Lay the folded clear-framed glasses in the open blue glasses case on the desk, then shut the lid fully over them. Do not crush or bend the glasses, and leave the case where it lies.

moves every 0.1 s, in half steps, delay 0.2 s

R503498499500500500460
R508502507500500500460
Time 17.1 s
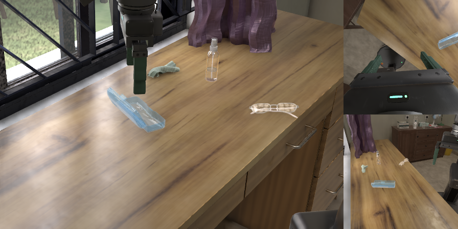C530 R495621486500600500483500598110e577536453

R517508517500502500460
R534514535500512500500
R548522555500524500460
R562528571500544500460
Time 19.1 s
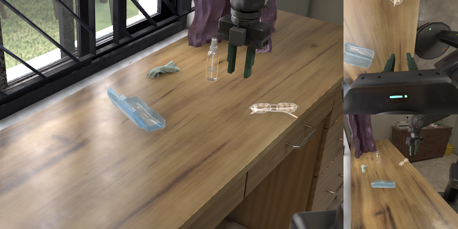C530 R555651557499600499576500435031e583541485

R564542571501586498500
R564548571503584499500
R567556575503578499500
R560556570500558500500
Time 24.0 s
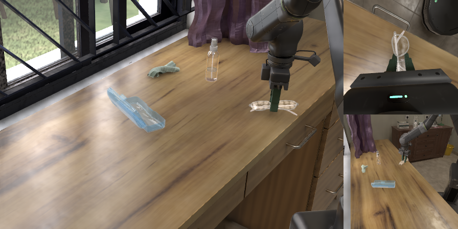C530 R583690589500600500491500400020e585566523

R436424490500442500500
R416442485500426500500
R405466486500418500500
R400484484500416500500
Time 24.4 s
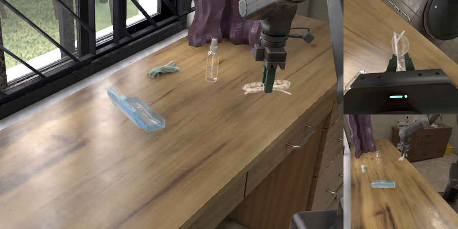C530 R572672588500600500522500402020e581558513

R399492485500416500500
R400496484500416500500
R400496484500416500500
R398496483500416500500
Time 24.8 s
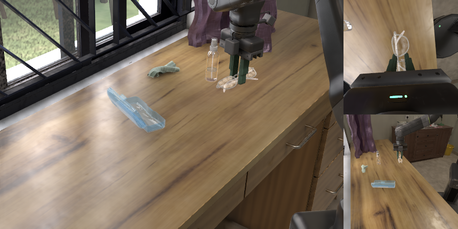C530 R553669585500600500570500428020e574559510

R398496483499416502500
R400498484499416502500
R402498484500418500500
R400500484500418500500
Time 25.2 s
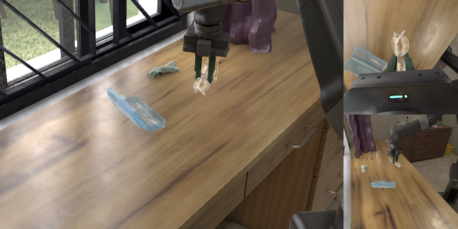C530 R531668582500600500599500483020e563562508

R400502484499422502500
R408504484499442502500
R422506487502466501500
R444504491502484501500
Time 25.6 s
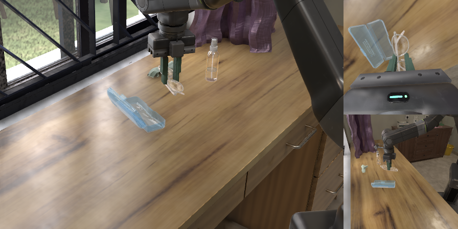C530 R506669578500600500588500548020e549570507

R464502494
R482500496
R491500497
R496498499
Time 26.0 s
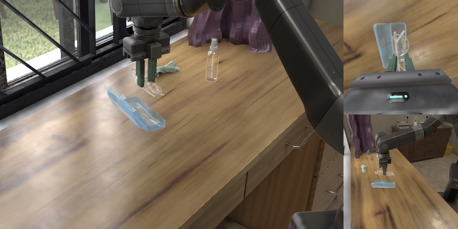C530 R495670576500600500582500557020e545574507

R498498499
hold
hold
hold
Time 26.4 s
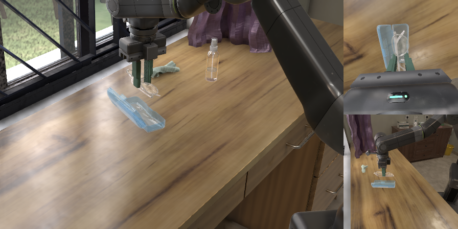C530 R494670576500600500582500557020e544575507

hold
hold
R504496499
hold
R504498499
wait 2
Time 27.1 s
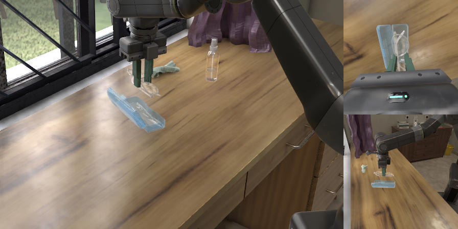C530 R494670576500600500582500557020e544575507

R501510498
R501524498
R501544498
R501556498
R503556499
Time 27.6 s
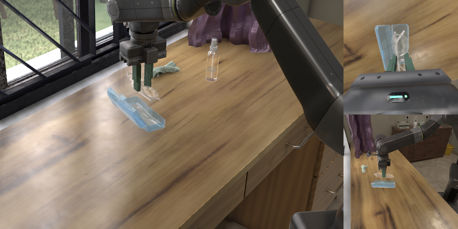C530 R494674576500600500582500557020e543576507

R503544499
R503534499
R501524498
R501520498
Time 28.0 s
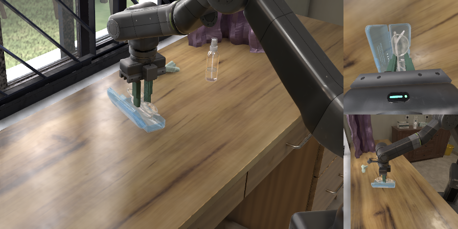C530 R494686576500600500582500557020e540582510

R503520499
R503514499
R503508499
hold
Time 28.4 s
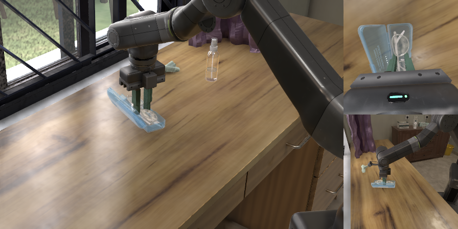C530 R494691576500600500582500557020e540583511

hold
hold
R501498498500500500506
hold
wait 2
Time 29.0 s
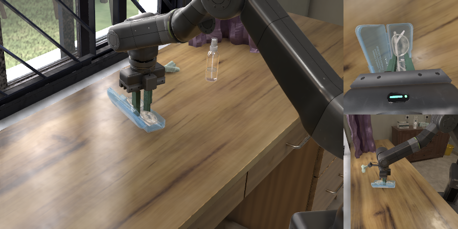C530 R494691576500600500582500557020e539584511

hold
hold
R502492501
R503482499
R503464499
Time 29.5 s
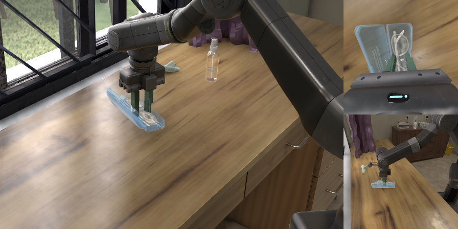C530 R494691576500600500582500557026e539584511

R503446499
R501434498
R498432495500502500500
R490440492500504500540
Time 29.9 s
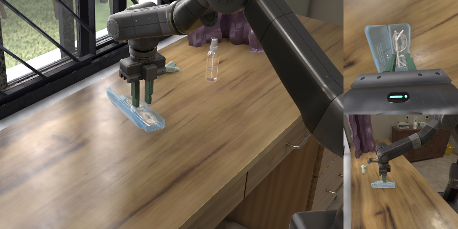C530 R494681576500600500582500557026e542579509

R482458490500506500540
R482476490500504500540
R490488492500502500540
R498496495500500500540
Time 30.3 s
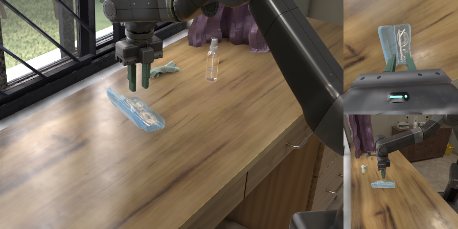C530 R491672575500600500584500554026e542576507

R501498498500500500540
R503498499500500500540
R503498499499500502540
R503498499499500502540
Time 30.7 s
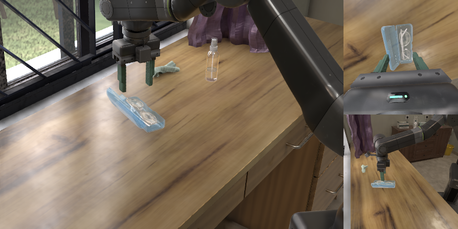C530 R490671574500600500584500554066e542576506

R503498499500500500540
R503498499500500500525
hold
hold
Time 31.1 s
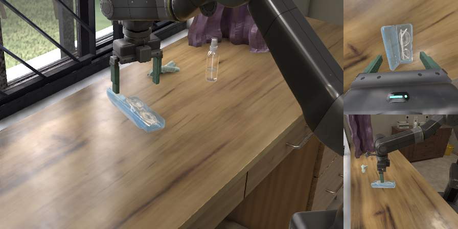C530 R490671574500600500584500554106e542576506

hold
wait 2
R499510497
R499522497500498500500
R499540497
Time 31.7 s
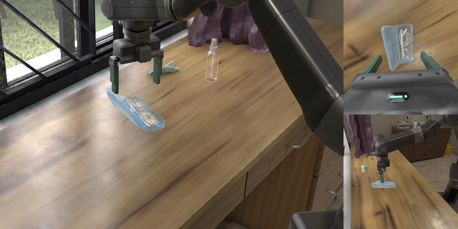C530 R490671574500600500584500554110e542576506

R501552498
R501558498
R503558499
R503548499
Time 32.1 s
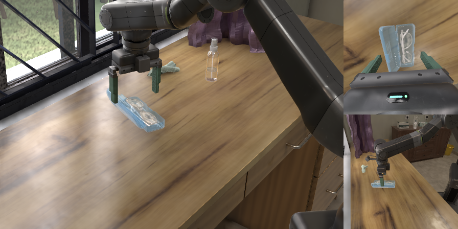C530 R490681574500600500584500555110e539581508

R503536499500500500488
R504518499
R504508499502500501478
R506500502
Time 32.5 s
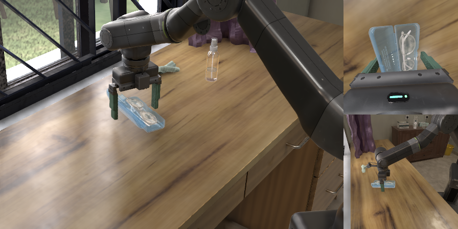C530 R490690574500600499584500555110e537585510

R508496503500500500488
R509496503
R508494501
R504494499
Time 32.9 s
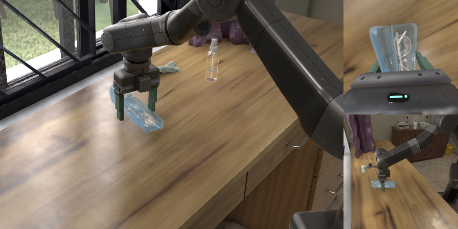C530 R491692575500600500584500555084e538585510

hold
R503498499500500500496
R503498499
R501498498499500502500
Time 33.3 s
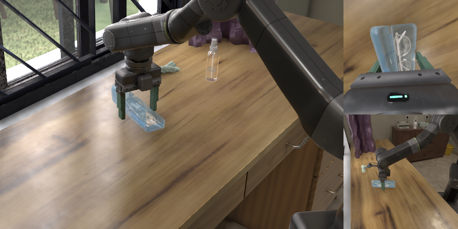C530 R491691575500600500584500555084e538585510

R501494498495500509500
R503490499490500518500
R504486501485500524500
R504486501481500529497
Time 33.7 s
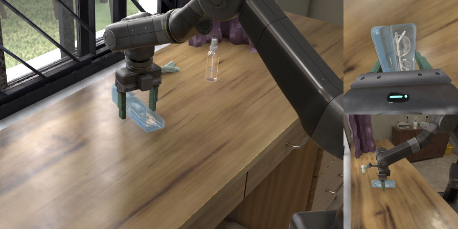C530 R491691575496600497583505555080e540584512

R504484499481500529500
R506486500481500529500
R506486502482500527500
R507488505485500524500
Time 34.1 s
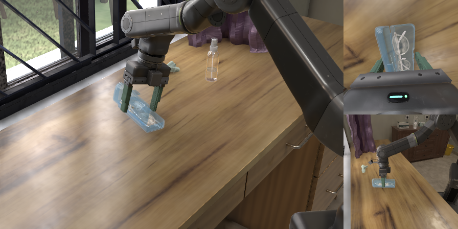C530 R492688575476596484580529552080e547582517

R509482503491500514500
R513474505499500502500
R516474508505500491500
R520480509510500484500
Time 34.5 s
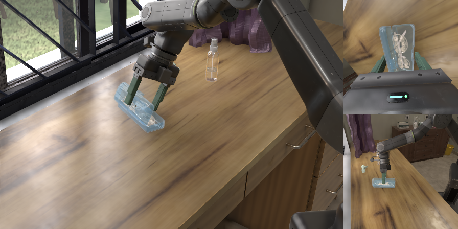C530 R493686576463590476575544549077e551582520

R519486511513500481500
R521492514514500477500
R523500512514500477500
R523502512514500477500
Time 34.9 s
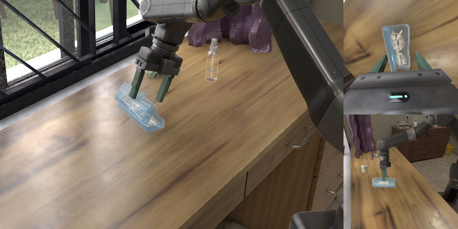C530 R497681579472594482579534552077e551579517

R521504512514500477500
R518506509514500477500
R516510508512500483500
R514510507510500489500
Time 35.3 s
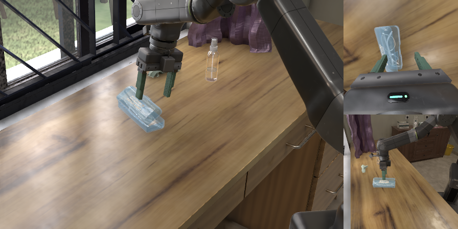C530 R501682582488599492583515554077e548579515

R509512503507500492500
R503512499505500493500
R501512496
R501510496
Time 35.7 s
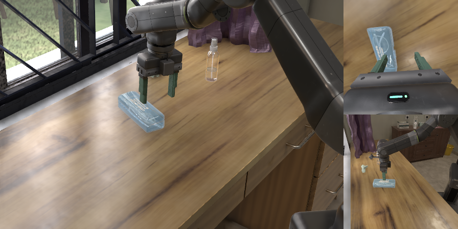C530 R504684584498600499584502555077e546580514

R503510497
hold
hold
R503494497
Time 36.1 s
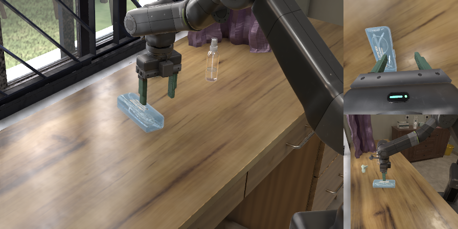C530 R504685584499600500584501555077e546580514

R503474497501500496533
R505440493
R508414488
R517410481
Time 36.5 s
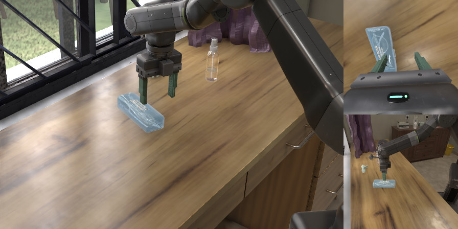C530 R504683583500600500584501555077e546579514

R524422475
R524444475
R517464481
R511478487
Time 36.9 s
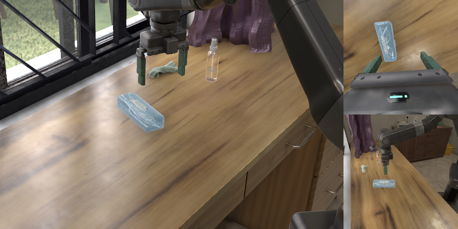C530 R508664579500600501584500555110e553567506

R507486492
hold
hold
hold
